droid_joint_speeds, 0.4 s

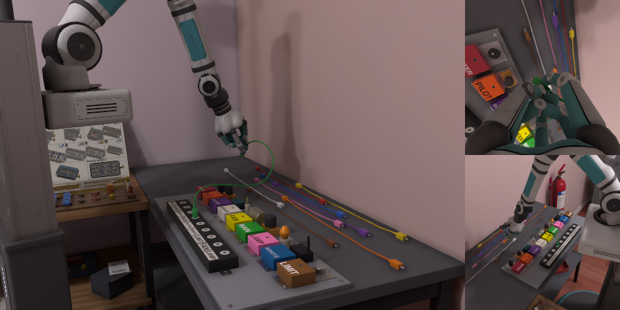R joints -7 37 122 42 -8 47, 594 40 179, 44 -4 -89, 8 -99 9, 13, tips 0 11 130, 14 -7 146, -13 -18 87, -8 6 144, 13 8 113. Torso joints 866. Base. Camera -225 -1129 445, 54 82 -19, 83 -56 -4

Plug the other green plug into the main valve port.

[0.43, -0.07, 0.48, -1.23, -0.69, -0.23, 0.91, 0.000, 0.000, 0.000, 0.000, 0.000, 0.000, 0.000, 0.000, 0.000, 0.000, 0.000, 0.000, 0.000, 0.000, 0.000, 0.000, 0.000, 0.000, 0.000]
